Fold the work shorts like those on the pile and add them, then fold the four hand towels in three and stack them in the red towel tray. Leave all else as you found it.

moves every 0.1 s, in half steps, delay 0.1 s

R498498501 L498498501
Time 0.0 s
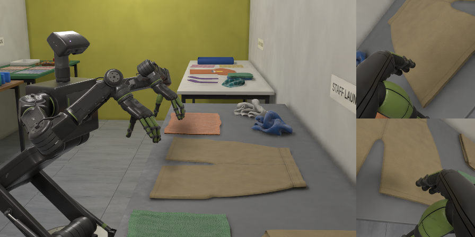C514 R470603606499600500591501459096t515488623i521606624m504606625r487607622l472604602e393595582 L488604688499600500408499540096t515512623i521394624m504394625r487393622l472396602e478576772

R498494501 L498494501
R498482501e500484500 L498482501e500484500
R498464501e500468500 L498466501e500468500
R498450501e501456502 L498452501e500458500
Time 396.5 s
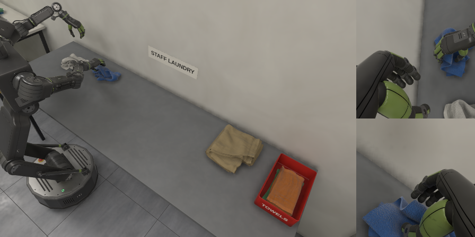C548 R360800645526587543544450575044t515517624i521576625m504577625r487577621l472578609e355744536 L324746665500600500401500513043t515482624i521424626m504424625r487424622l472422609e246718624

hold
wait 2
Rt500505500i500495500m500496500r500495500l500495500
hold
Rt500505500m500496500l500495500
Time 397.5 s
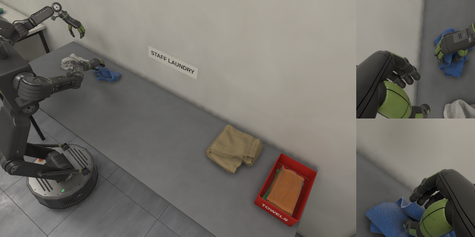C548 R360800645526587543544450574028t515525624i521567625m504569625r487568621l472569609e355744536 L324746665500600500401500513043t515482624i521424626m504424625r487424622l472422609e246718624

Rt500504500i500495500m500496500r500496500l501495500
Rt500504500i500495500m500496500r500496500l500495500
Rt500504500i500495500m500496500r500496500l500495500
Rt500504500i500495500m500496500r500496500l500495500
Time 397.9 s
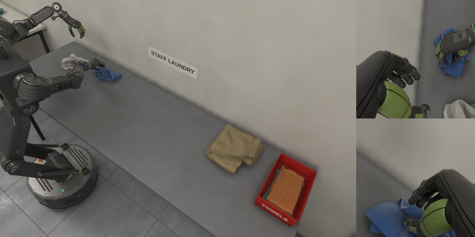C548 R360800645526587543544450574019t515529624i521561625m504564625r487563621l472563609e355744536 L324746665500600500401500513043t515482624i521424626m504424625r487424622l472422609e246718624

Rt500504500i500495500m500496500r500496500l500495500
Rt500504500i500495500m500496500r500495500l500495500
Rt500505500i500495500m500496500r500495500l500495500
Rt500505500i500494500m500496500r500495500l500495500
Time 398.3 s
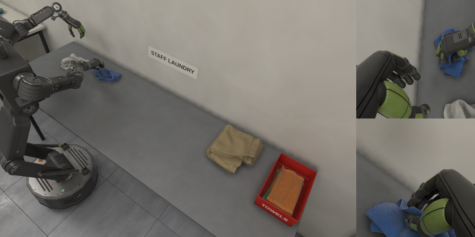C548 R360800645526587543544450574009t516534624i521555626m504560625r487558621l472556609e355744536 L324746665500600500401500513043t515482624i521424626m504424625r487424622l472422609e246718624

Rt499505500i500494500m500496500r500495500l500495500
Rt499505500i500493499m500495500r500495500l500495500
Rt500507499i500493498m500495500r500495500l500496500
Rt500505499m500495500r500495500
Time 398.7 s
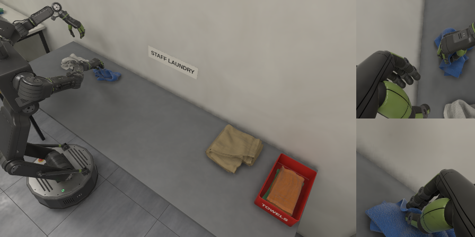C548 R360800645526587543544450574004t515535626i522552626m504555626r487552622l472550609e355744536 L324746665500600500401500513043t515482624i521424626m504424625r487424622l472422609e246718624

Rt500504499i499496499m500494500r500494500
Rm500493499
Rm500493499
Rt501518494i499490496m500496497
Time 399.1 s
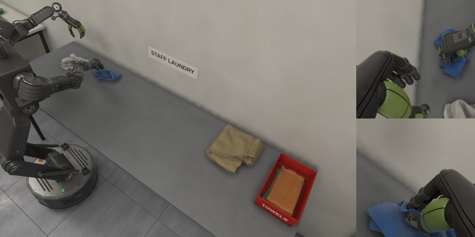C548 R360800645526587543544450574003t515533626i521552626m504552627r487548622l472549609e355744536 L324746665500600500401500513043t515482624i521424626m504424625r487424622l472422609e246718624

Rt503531488i498484493m500493495
Rt504539481i498479490m501491493
Rt505538482
hold
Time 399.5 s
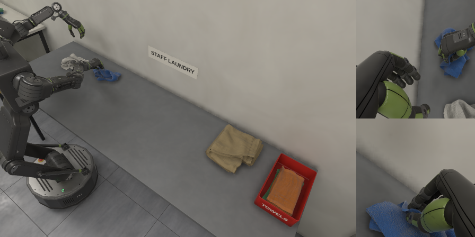C548 R360800645526587543544450574001t514536625i520552626m505553626r487547622l472549609e355744536 L324746665500600500401500513043t515482624i521424626m504424625r487424622l472422609e246718624

hold
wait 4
R500486494498498499500
R498474493496496501500
R499466491495494503500
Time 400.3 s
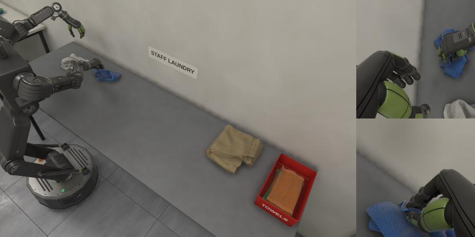C548 R360799645525587542544451575001t515537625i521552626m505553626r487547622l472549609e358744535 L324746665500600500401500513043t515482624i521424626m504424625r487424622l472422609e246718624

R497460491494494504500
R496452488492492506500
R492446485490490505500
R488434479487486506500
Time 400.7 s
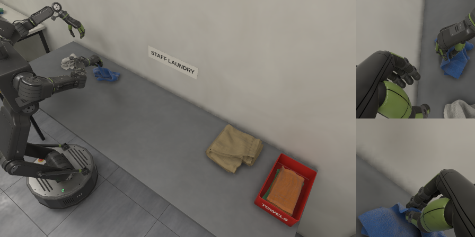C548 R359790643520590538541457580001t515537625i521552626m505553626r487547622l472549609e366740533 L324746665500600500401500513043t515482624i521424626m504424625r487424622l472422609e246718624

R483428473483480507500e551454494
R480422464481474506500e556444491
R476422456479472506500e550442489
R472432451479470506500
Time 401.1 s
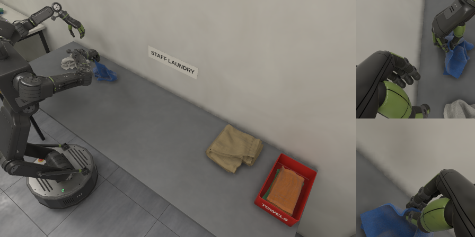C548 R355775637511595529529469591000t515537625i521552626m505553626r487547622l472549609e378729531 L324746665500600500401500513043t515482624i521424626m504424625r487424622l472422609e246718624

R467448447479470506500
R466466444482468504500
R468478445485468501500
R469484446485472499500
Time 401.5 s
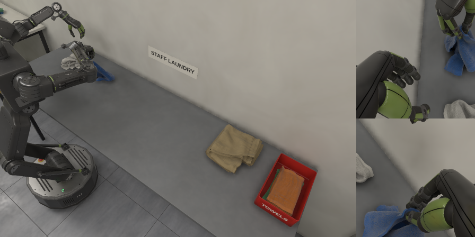C548 R348766627503598518511482598000t515537625i521552626m505553626r487547622l472549609e384723528 L324746665500600500401500513043t515482624i521424626m504424625r487424622l472422609e246718624

R470488450487476500500e516480490
R474492458491480501500
R478496463491482501500
R481496468493486502500
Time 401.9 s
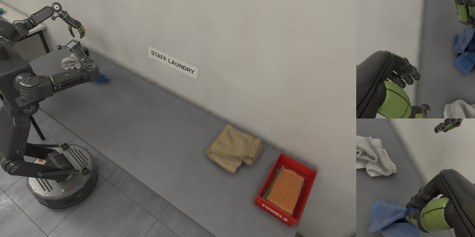C548 R341764616500600509491491599000t515537625i521552626m505553626r487547622l472549609e389720525 L324746665500600500401500513043t515482624i521424626m504424625r487424622l472422609e246718624

R485496474496490501500
R493498483496494501500
hold
R501496498500500500500
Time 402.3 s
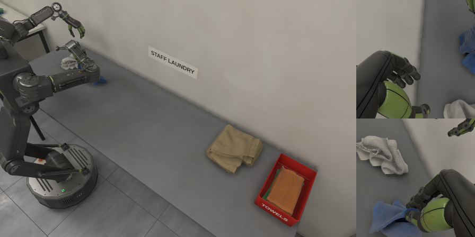C548 R339764611499600505484495599000t515537625i521552626m505553626r487547622l472549609e390719524 L324746665500600500401500513043t515482624i521424626m504424625r487424622l472422609e246718624

hold
R499498497
hold
R499498496
